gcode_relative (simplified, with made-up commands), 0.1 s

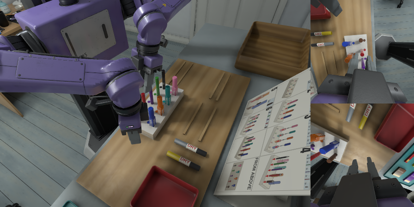R 504 -153 147, -1 -1 -100, 76 -65 0, 30. L 403 -10 174, -2 -26 -97, -100 7 0, 25. Base. Camera 773 -312 610, -49 46 -74, 74 67 -7

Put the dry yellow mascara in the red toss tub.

T1 G91 G1 X19.7 Y11.9 Z-13.5 A-0.1 B-0.1 C-6.2 S29.9
